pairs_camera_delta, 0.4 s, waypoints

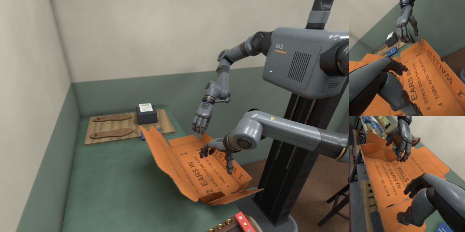R 147 69 974, -11 94 33, -48 24 -84, 47, tips 17 16 123, 26 79 124, 6 80 124, -16 81 121. L 172 178 745, -1 87 49, 53 42 -74, 96, tips 17 13 122, 29 -106 124, 6 -107 125, -18 -107 122. Base. Camera 1495, 2 -87 -48

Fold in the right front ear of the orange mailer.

R: position x=+28 y=-5 z=+42 rotation rx=-2.9 ry=+11.0 rz=+8.1 grip=+4 thumb thumb_x=+0 thumb_y=-3 thumb_z=+0 index index_x=+0 index_y=+2 index_z=+0 middle middle_x=+0 middle_y=+1 middle_z=+0 ring ring_x=+0 ring_y=+0 ring_z=+0 | L: position x=-26 y=+36 z=+80 rotation rx=+0.0 ry=-0.2 rz=+0.4 thumb thumb_x=+0 thumb_y=+0 thumb_z=+0 index index_x=+0 index_y=+0 index_z=+0 middle middle_x=+0 middle_y=+0 middle_z=+0 ring ring_x=+0 ring_y=+1 ring_z=+0 | base forward=+0 left=+0 turn_left=+0.0
